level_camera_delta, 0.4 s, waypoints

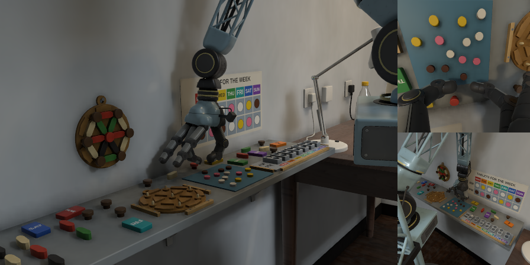R 4 303 1119, -9 99 -10, -73 -13 -67, 25, tips 0 -25 157, 30 124 157, 0 23 161, -30 124 157. Camera 340, -1 19 98, 100 4 0

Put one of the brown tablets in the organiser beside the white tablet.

R495503498499496500500t500500500i500500501m500500500r500500501
